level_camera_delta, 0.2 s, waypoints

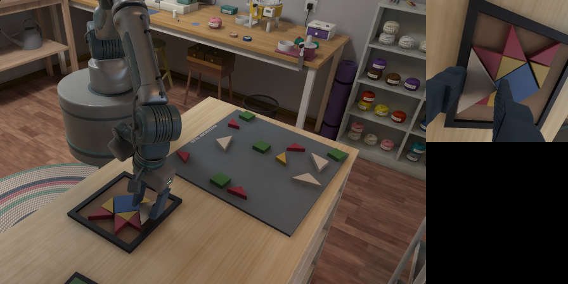R -137 620 634, -21 97 13, -83 -25 51, 40. Base. Camera 676, 4 57 82, 100 -6 0

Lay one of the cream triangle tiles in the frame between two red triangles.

R501500501500500500496 B500500500
